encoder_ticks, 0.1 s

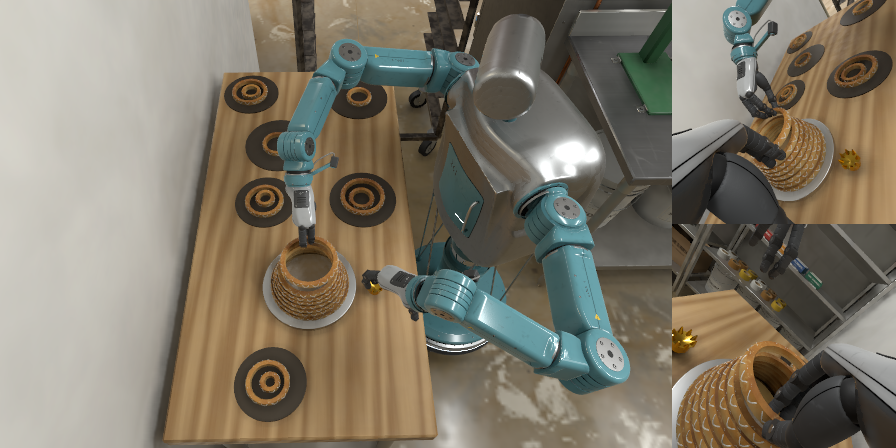R joints 112 16 -103 73 125 -44 -30, 570 44 1017, 3 13 -99, 25 96 13, 7, tips 15 35 124, 21 56 126, 5 57 125. L joints 107 73 -75 112 112 -75 -18, 448 277 1084, 0 0 -100, -51 86 0, 96, tips 15 10 124, 21 -102 126, 4 -104 126. Torso joints 260. Base. Camera 679 612 1976, -16 -51 -84, -96 29 1
3320,2232,878,2881,3472,1548,1705,7,15,35,124,21,56,126,5,57,125,3264,2880,1197,3318,3322,1199,1838,96,15,10,124,21,-102,126,4,-104,126,260,0,0,2048

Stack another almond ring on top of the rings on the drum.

3327,2227,863,2880,3481,1563,1702,0,18,50,119,20,44,121,5,53,123,3265,2881,1198,3318,3323,1198,1839,96,15,10,124,21,-104,125,4,-104,126,259,0,0,2048
